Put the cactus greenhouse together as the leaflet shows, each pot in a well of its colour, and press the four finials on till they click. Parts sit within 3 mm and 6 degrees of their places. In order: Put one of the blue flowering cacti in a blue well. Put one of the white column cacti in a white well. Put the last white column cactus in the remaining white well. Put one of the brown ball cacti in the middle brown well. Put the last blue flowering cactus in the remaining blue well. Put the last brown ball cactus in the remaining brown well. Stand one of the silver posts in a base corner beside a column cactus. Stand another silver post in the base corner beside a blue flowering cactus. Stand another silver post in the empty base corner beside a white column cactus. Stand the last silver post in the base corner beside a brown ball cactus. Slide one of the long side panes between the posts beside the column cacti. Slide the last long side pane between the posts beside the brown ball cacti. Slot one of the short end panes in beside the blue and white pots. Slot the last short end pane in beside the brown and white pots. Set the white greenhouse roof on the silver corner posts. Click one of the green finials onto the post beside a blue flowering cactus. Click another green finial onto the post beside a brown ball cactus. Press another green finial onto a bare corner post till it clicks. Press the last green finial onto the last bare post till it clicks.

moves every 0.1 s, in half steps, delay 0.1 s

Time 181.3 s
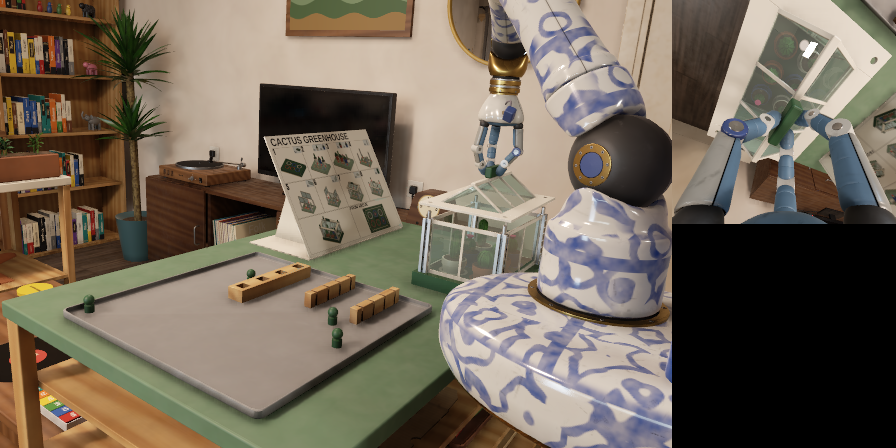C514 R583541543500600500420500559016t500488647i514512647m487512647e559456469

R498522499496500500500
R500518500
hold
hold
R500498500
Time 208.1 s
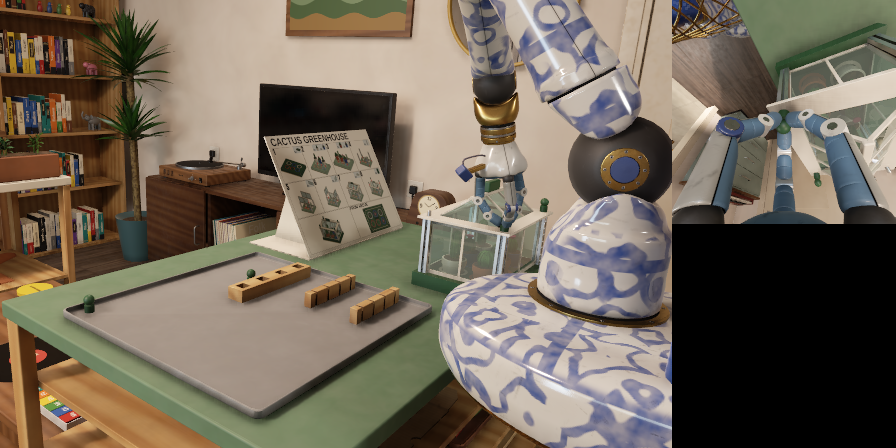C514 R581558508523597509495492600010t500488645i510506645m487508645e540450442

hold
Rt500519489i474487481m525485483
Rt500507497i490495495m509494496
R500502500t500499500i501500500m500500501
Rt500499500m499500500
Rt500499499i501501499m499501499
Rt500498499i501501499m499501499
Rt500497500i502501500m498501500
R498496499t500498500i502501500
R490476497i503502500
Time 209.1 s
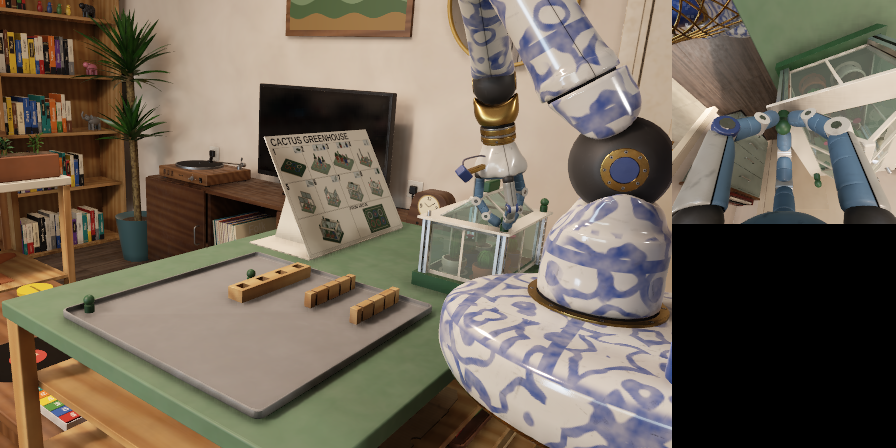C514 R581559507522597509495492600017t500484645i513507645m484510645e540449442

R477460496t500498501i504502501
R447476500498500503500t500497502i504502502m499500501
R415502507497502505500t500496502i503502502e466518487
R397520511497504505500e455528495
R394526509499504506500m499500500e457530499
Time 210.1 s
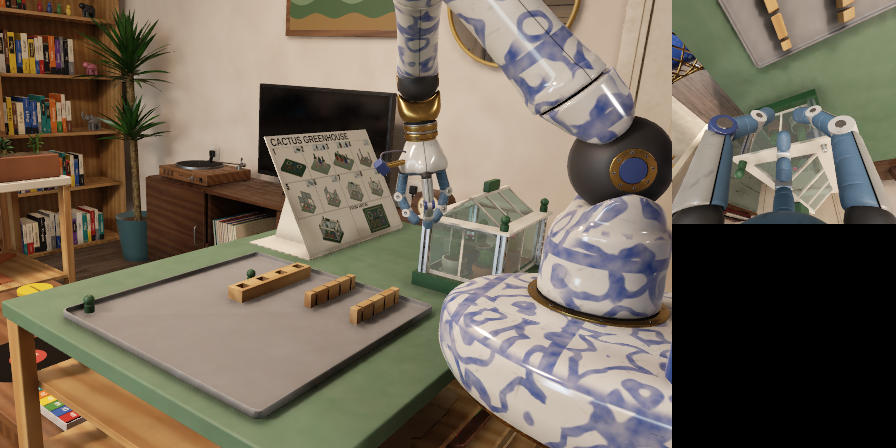C514 R537562511515599505501495600025t500479647i518510647m482510646e524460437

R397526511500502509500
R397524511498502508500
R396526510498504508500
R397526511498504508500
R398526509498504508500e471548514
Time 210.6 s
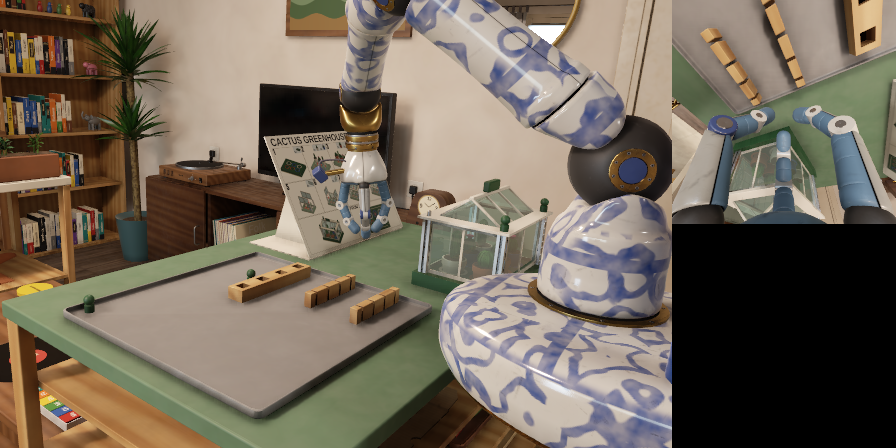C514 R512569513510599503504496600025t500479647i518510647m482510646e516471440

R397524511500502509500e471550514
R396526510500502509500
R397526511500504509500
R399526512498504508500
R399524512498504508500
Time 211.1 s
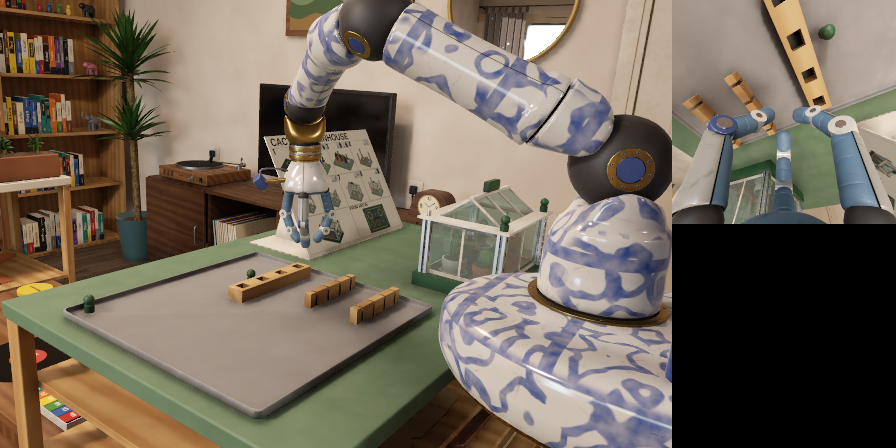C514 R485575516505600501507498600025t500479647i518510647m482510646e510486445

R402526511498504508500
R421528510501502507500
R443528507501500507500
R469516505
hold
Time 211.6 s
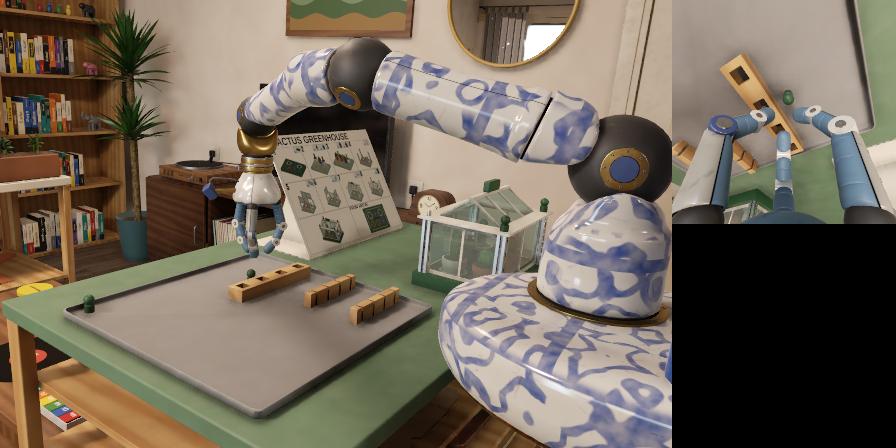C514 R464582517501600500509500600025t500479647i518510647m482510646e508500453

R499500502
hold
hold
hold
R500526500500502500500
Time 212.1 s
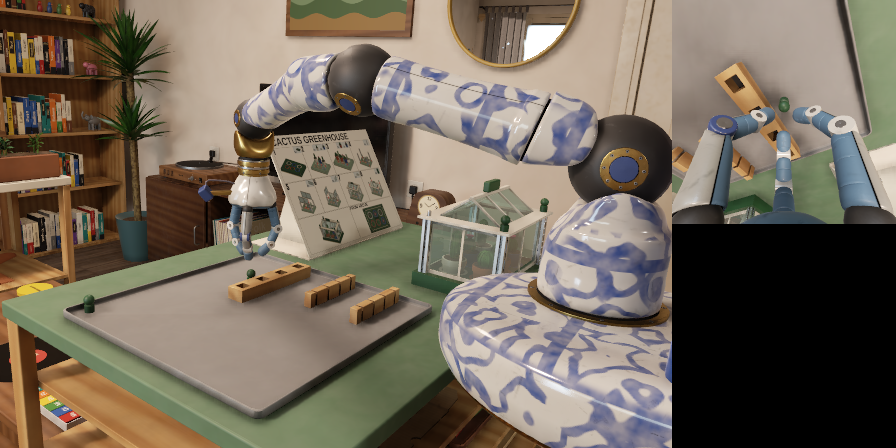C514 R463583518500600500509500600025t500479647i518510647m482510646e508499453

R500550500
R501554503
R502540501
R500522500
hold
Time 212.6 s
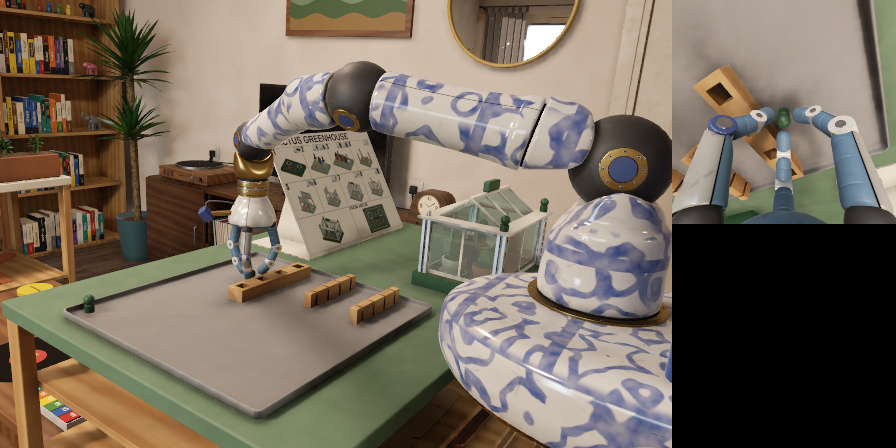C514 R463593518500600500510500600025t500479647i518510647m482510646e508506455

hold
hold
R500500500t500506500i495498500m504498501
Rm508496501
Rt500506500i495497500m504498500
Rt500505500i495497500m506497500
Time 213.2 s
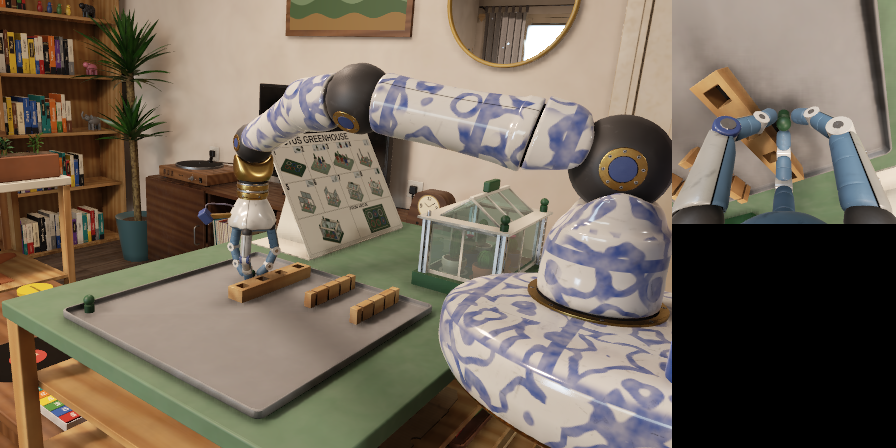C514 R463594518500600500510500600016t500484647i514509647m486508647e508506455

Rt500510495i487492493m513493492
Rt500519488i476486482m525486482
Rt500520487i474485480m526485480
R503496499t500517490i478488484m522487484
R511472501t500518490i477488484m524486483e497484489
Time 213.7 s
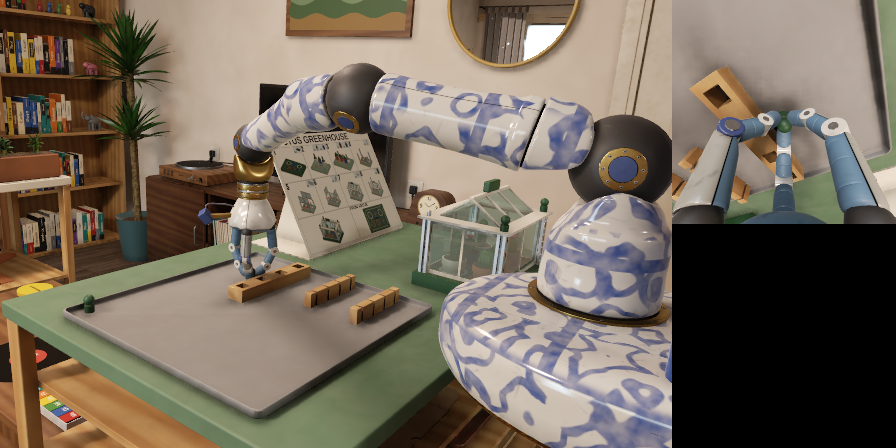C514 R463594518500600500510500600010t500488645i511506646m488506646e508505455

R521444503500498500500t500519489i476487482m525486481
R538422506i475487482
R554410510500498500500
R561404510501496498500m525485481
R562404508
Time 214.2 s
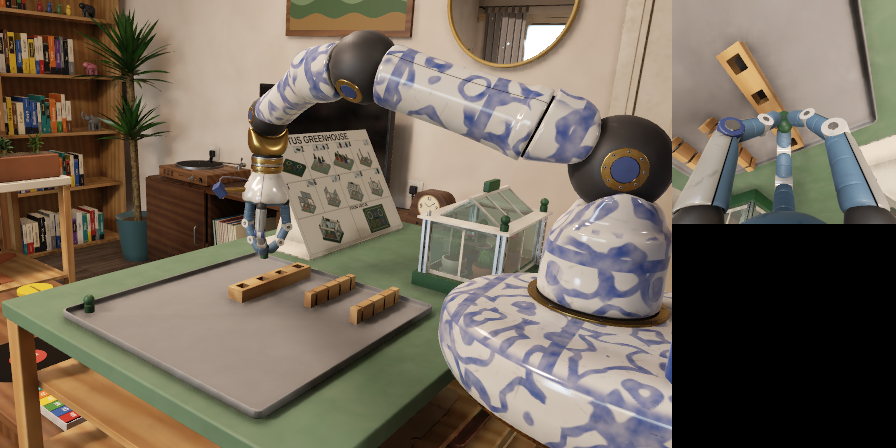C514 R473576520499600500508500600009t500488645i511506646m488506646e510488450

R567408511499496497500
R575414513
R586426515498496499500e530444492
R595440515498496499500
R602460515499494497500
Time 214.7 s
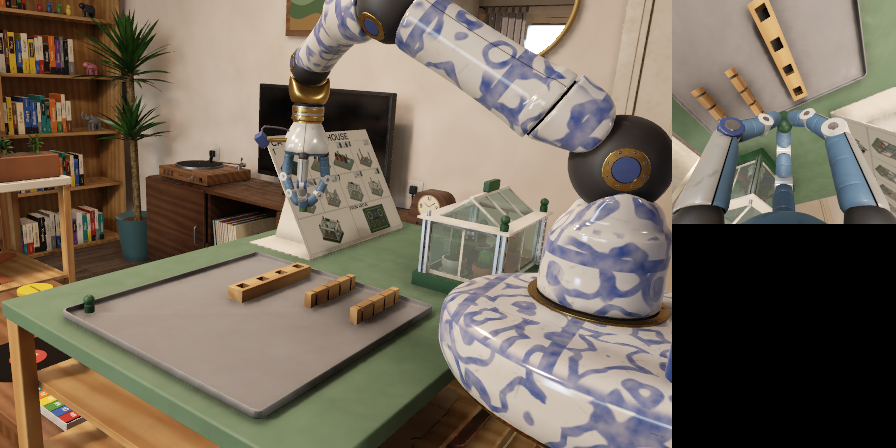C514 R495553523499600500504500600009t500488645i511506646m488506646e519471447

R607476517499494497500
R612488518499494497500
R614496519499494497500
R614500519501494498500
R614500519501494498500e535482520
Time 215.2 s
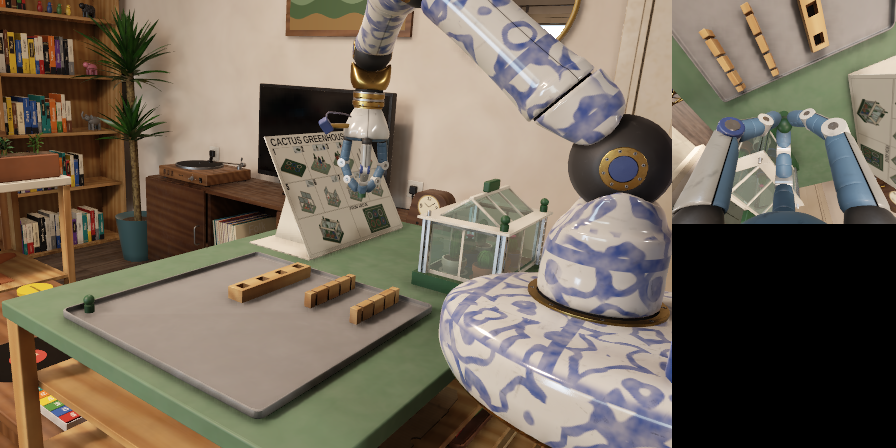C514 R521550527500600500499500600009t500488645i511506646m488506646e529462450

R613500516498494499500e533486523
R608502516498496499500
R587510513501496498500
R561520510
R531514506i474488481
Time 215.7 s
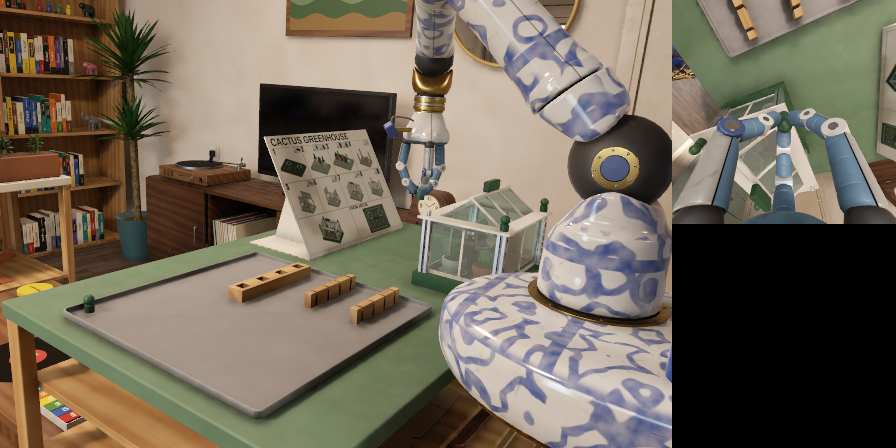C514 R548551530500600500494500600009t500488645i511506646m488506646e537459456

hold
R501500498
hold
hold
hold
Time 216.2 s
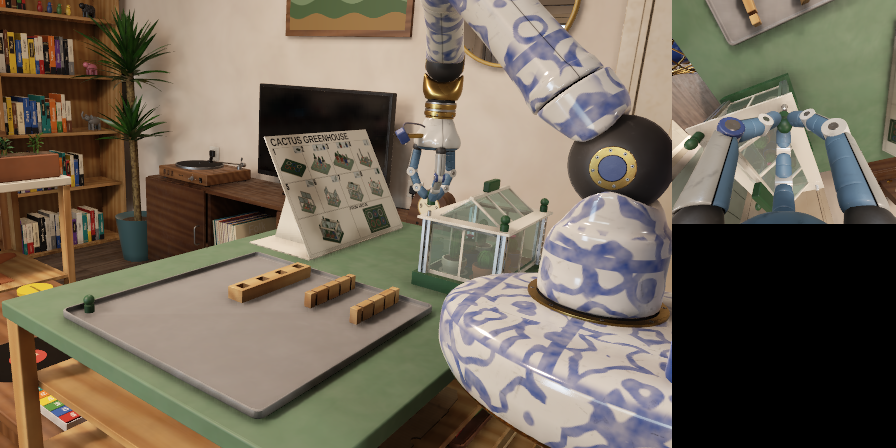C514 R550553531500600500494500600009t500488645i511507646m488506646e537459456

hold
R497510501
R497518501
R497520501
R498516499
R500510500
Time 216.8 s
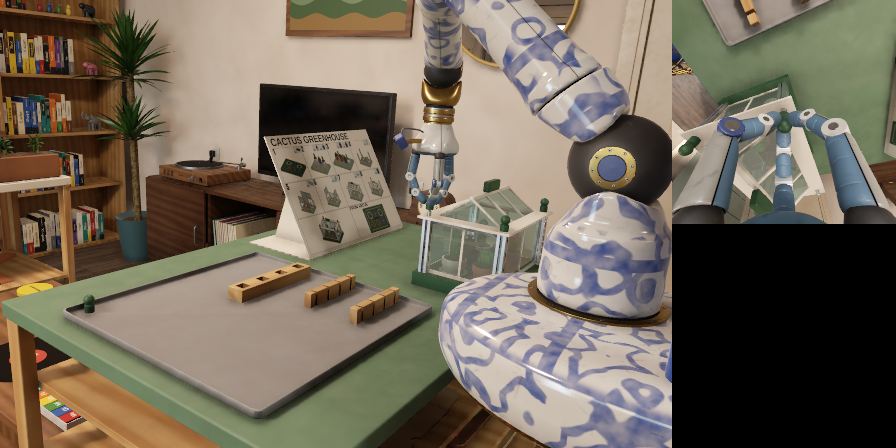C514 R550557531500600500494500600009t500488645i511507645m488506646e536460458

hold
hold
hold
R500508500
R501516498
R501520498
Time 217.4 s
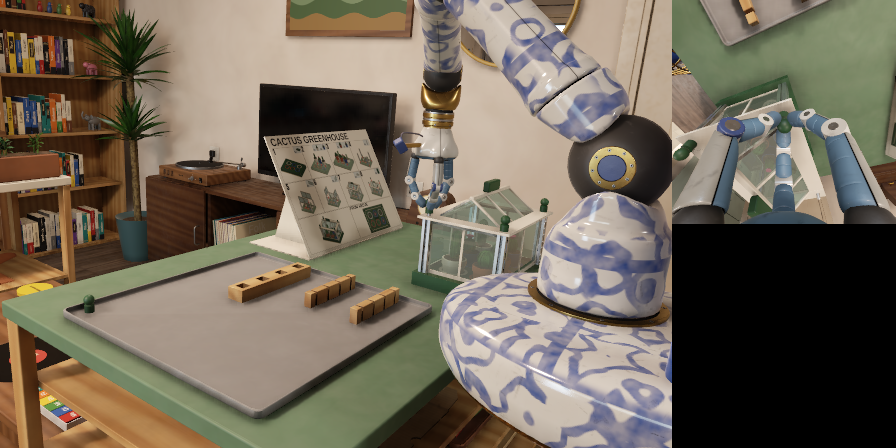C514 R550558531500600500494500600009t500488645i511507645m488506646e536461458

R501520498m526486481
R500520500t500520488i474487481m528486480
Rt500522486i474484479m529484478
Rt500523485i472484478m530484476
R498516499i472483477
R498510499t500524484i471483476m531483475
R498502499i471483475m532483474
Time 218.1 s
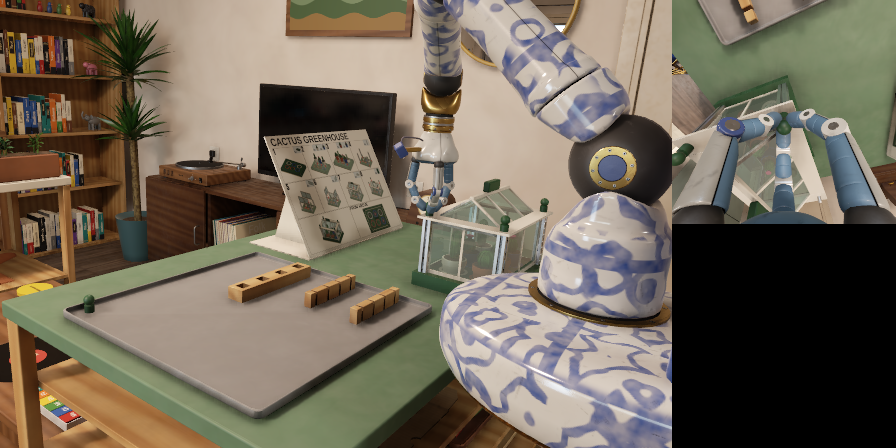C514 R550559531500600501494499600008t500489645i510506644m488506645e536461458

R500496500t500525484
R500490500i470483475
R500490500t500525483m532482473
hold
R500496500
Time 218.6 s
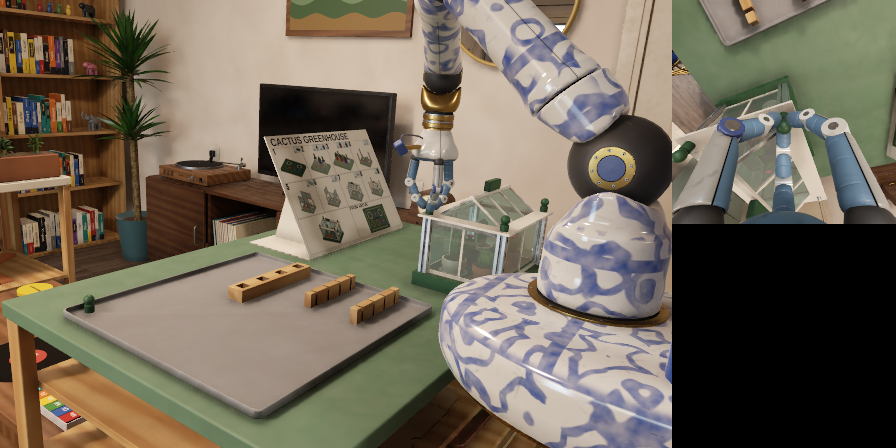C514 R550558531500600500494500600008t500488645i510506644m488506645e537461458

Rt500524484i471484476m532483474
hold
hold
R500504500
R500510500
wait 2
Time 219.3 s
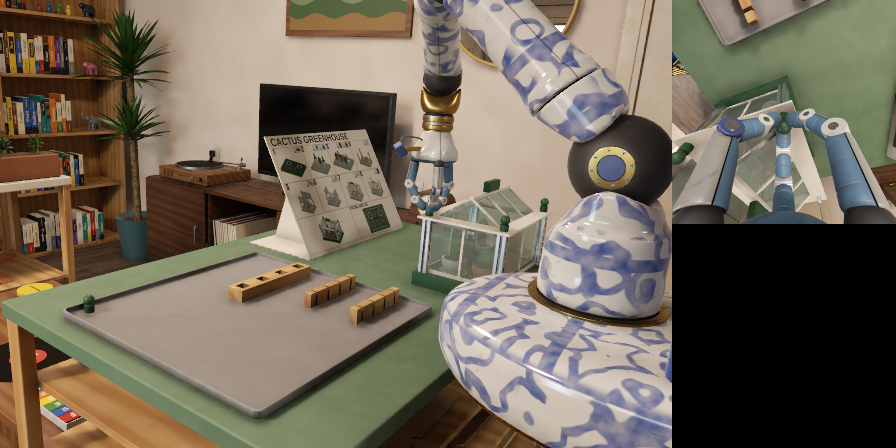C514 R550559531500600500494500600008t500488645i510506644m488506645e536461458

Rt500519488i477487483m525486482
Rt500507497i491495496m509495496
R500500500t500499500i500500501m500500501
Rt500499500i501501500m499501500
Rt500499499i501501499m499501499
Rt500499499i501501499m499501499
Rt500497499i503502499m498502499
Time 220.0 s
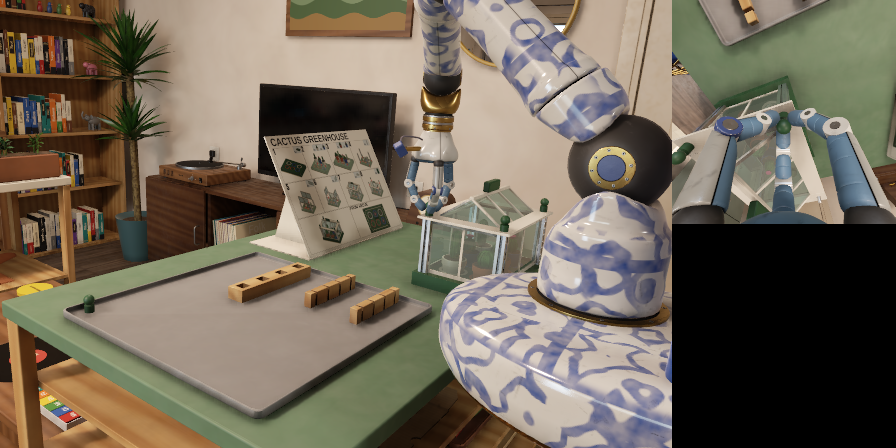C514 R550559531500600500494500600014t500485645i513507645m486507646e536461458

Rt500497500m498501500
R497486498500498500500i502501500e497498494
R493462496499496502500t500498501i502501501m498501501e500488484
R473460487501488503500t500497501i502501502m498502501
R440486475504476505500
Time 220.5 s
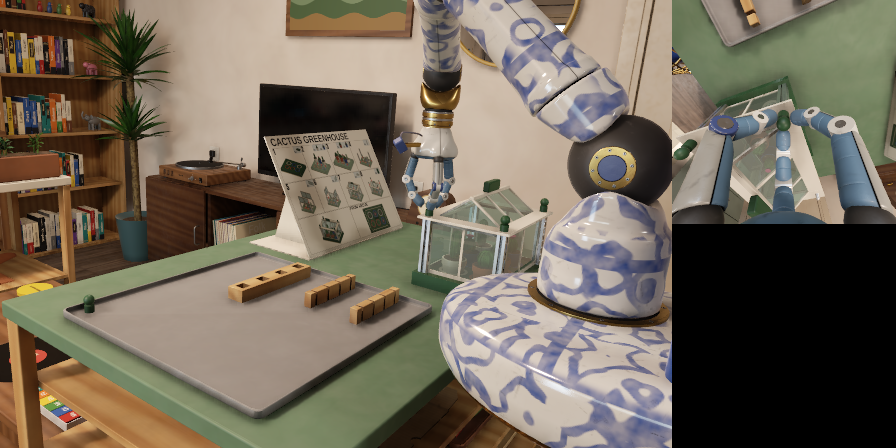C514 R549554530499600500492500600020t500482645i515509645m483509646e536459455

R416510466506468506500t500498501i502501502
R407518461507464508500i501501501
R410518460507462508500i501501500
R410518460508464507500
R409520462509464508500e488496468
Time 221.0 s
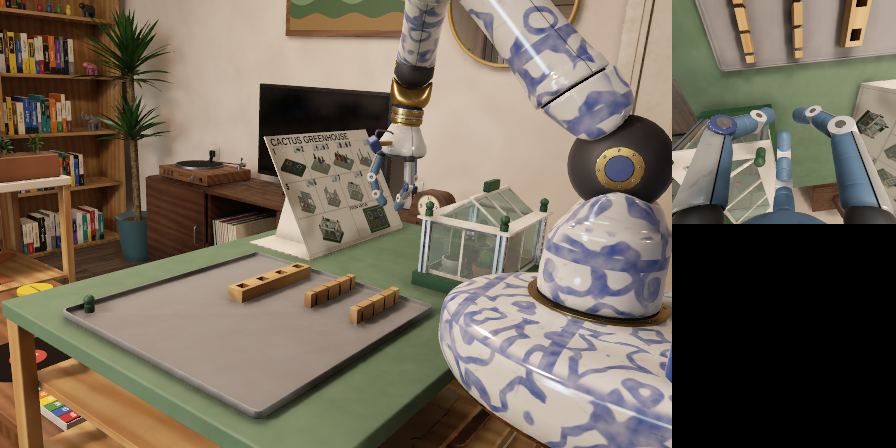C514 R524557520492600505459492591025t500479647i518510646m482510646e534455446

R409518462509464508500e486500471
R412518461509464508500
R412520461510464506500
R411520463510464506500
R409518462512466507500
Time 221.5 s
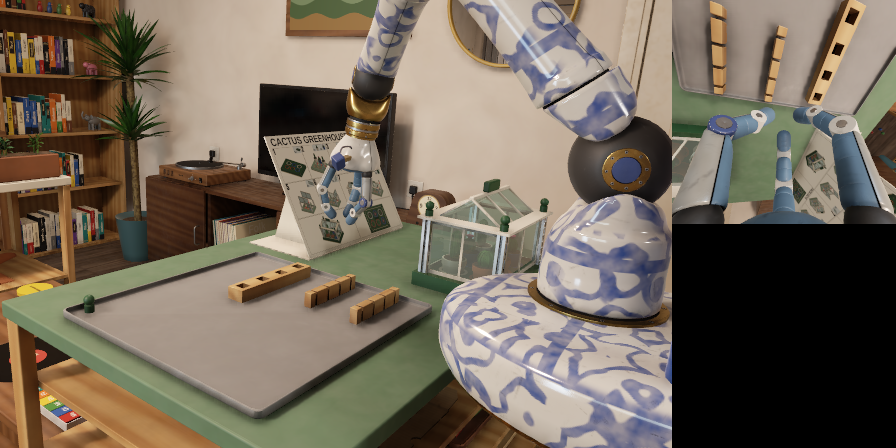C514 R500563510484598510432482571025t500479647i518510646m482510646e531456439

R409518462513466505500
R410518460513464505500
R410520460513464505500e476516482
R412520461514466503500
R411520463514466503500
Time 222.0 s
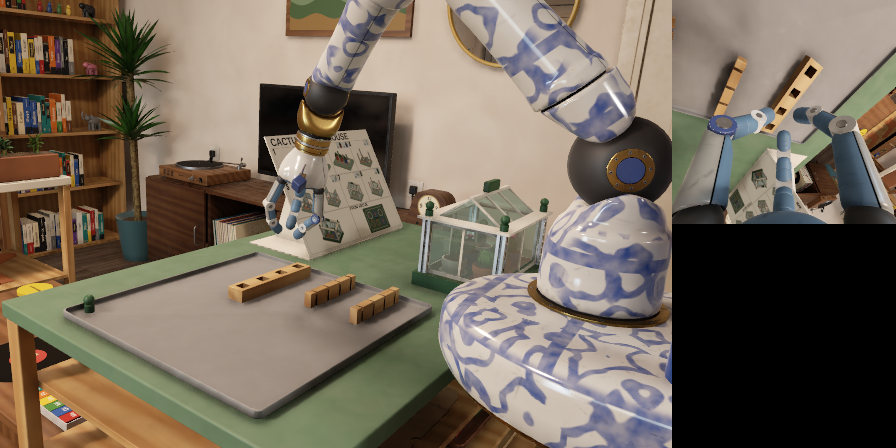C514 R478568501477596515416473546025t500479647i518511646m482510646e524460434

R411518463516466504500
R409518462516466504500
R410520460517466503500
R410520460517466503500
R411518463517466503500
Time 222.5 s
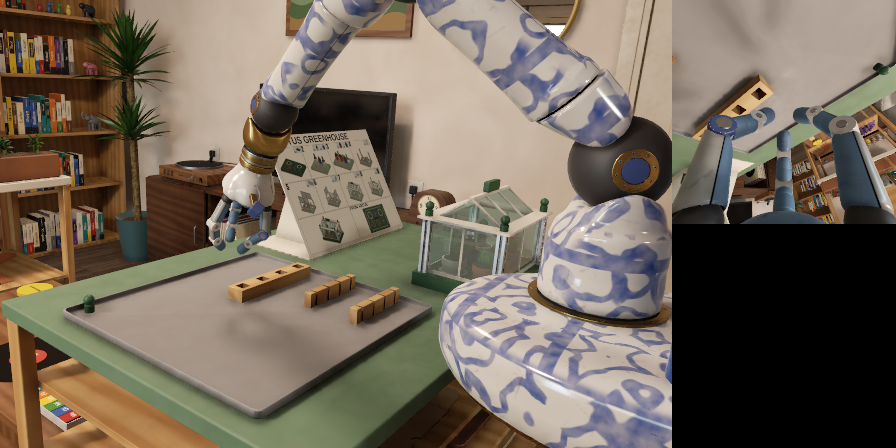C514 R453573491470593520407467513025t500479647i518511646m482510646e516467430

R411518463517466503500
R411520463520466502500e465546476
R410520460520468502500e464552470
R410520460520468502500
R411518463520468502500
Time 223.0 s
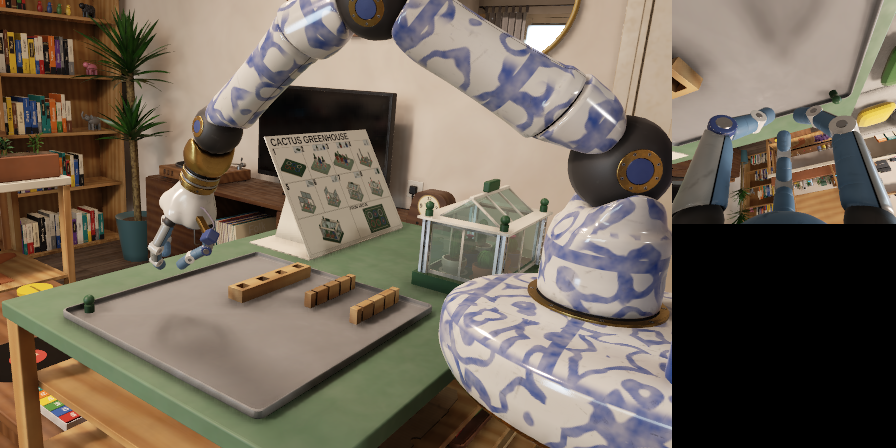C514 R429578481463589525408467479025t500479647i518511646m482510646e507480424

R411520463521468500500
R418522470521472500500
R432524478515478502500
R456518489511486501500
R480508498
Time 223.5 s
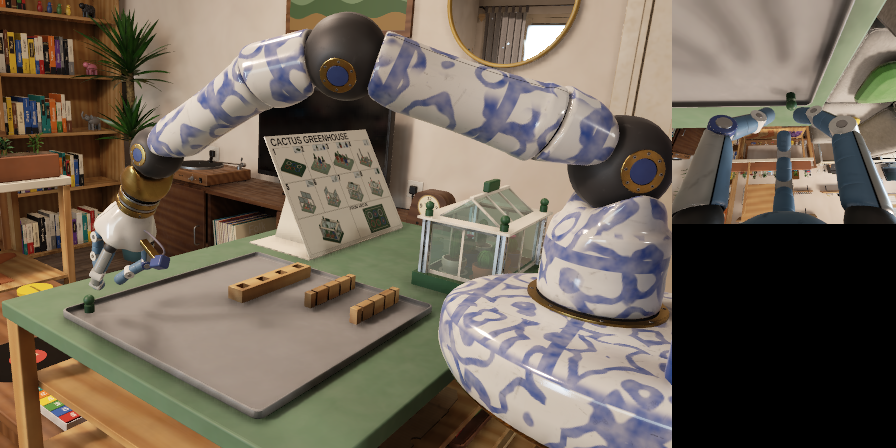C514 R408584473457585528416473452025t500479647i518511646m482510646e501497421

hold
hold
R502500501
hold
hold
